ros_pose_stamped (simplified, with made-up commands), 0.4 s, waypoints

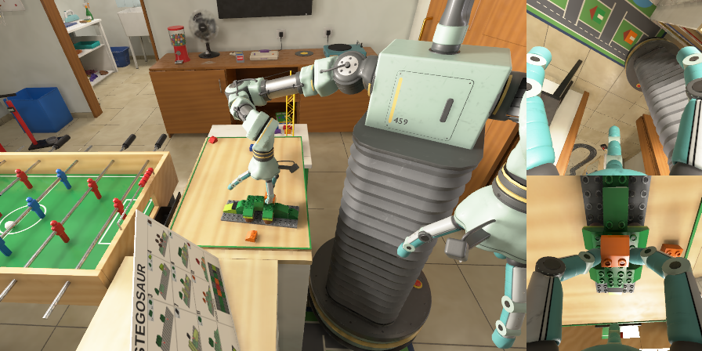R 317 -349 101, 0 -1 -100, 99 -12 0, 92, tips 0 -24 147, 22 13 147, -98 57 126. L 530 137 340, 0 0 -100, 0 -100 0, 142, tips 0 82 147, 71 -41 147, -71 -41 147. Base. Camera 862 31 708, -64 -45 -62, -54 84 -5
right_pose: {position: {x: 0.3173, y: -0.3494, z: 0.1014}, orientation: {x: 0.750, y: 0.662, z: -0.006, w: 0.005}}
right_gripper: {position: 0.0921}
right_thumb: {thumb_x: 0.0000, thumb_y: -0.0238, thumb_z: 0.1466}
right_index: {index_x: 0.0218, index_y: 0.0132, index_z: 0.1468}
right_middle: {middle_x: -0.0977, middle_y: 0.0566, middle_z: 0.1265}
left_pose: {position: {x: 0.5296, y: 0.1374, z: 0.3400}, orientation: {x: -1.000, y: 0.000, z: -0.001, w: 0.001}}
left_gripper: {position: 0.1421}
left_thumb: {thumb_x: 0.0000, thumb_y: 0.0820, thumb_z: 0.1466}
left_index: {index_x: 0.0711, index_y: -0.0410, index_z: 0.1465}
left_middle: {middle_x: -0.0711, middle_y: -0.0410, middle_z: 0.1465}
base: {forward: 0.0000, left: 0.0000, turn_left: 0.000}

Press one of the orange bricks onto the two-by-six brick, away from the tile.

right_pose: {position: {x: 0.3183, y: -0.3520, z: 0.0874}, orientation: {x: 0.750, y: 0.661, z: -0.005, w: 0.005}}
right_gripper: {position: 0.0771}
right_thumb: {thumb_x: 0.0000, thumb_y: -0.0176, thumb_z: 0.1446}
right_index: {index_x: 0.0155, index_y: 0.0049, index_z: 0.1434}
right_middle: {middle_x: -0.0972, middle_y: 0.0567, middle_z: 0.1268}
left_pose: {position: {x: 0.5294, y: 0.1372, z: 0.3401}, orientation: {x: -1.000, y: -0.001, z: -0.002, w: 0.001}}
base: {forward: -0.0001, left: 0.0001, turn_left: 0.000}
